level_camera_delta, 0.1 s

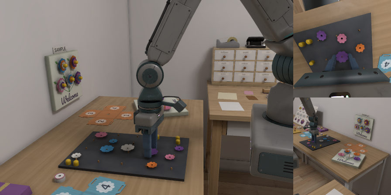R 3 348 648, -1 100 0, -35 0 -93, 38. Base. Camera 1175, -1 28 96, 100 2 0

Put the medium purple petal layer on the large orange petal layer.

R500490501500500500499 B500500500
